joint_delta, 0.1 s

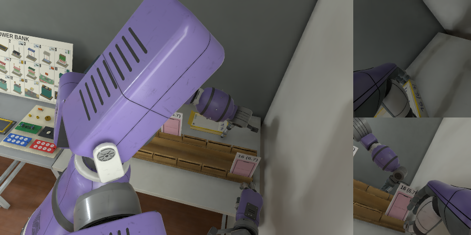R joints 17 13 -9 121 59 -53 -31, 436 -17 114, 32 56 -76, 58 52 63, 23, tips 15 28 124, 23 66 125, 6 66 125, -10 40 66. L joints 87 36 -89 66 39 -89 91, 567 347 14, -22 18 -96, -53 -84 -3, 89, tips 14 8 124, 21 -96 126, 4 -96 125, -12 -97 122. Torso joints 485. Base. Camera 90 -293 857, 24 65 -72, 95 -30 5

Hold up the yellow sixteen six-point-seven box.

R500500500501500500500501t500500500m500500500r500500500 L509510506521502483497485t502456502i500528499m500517499r501507501 B500500500
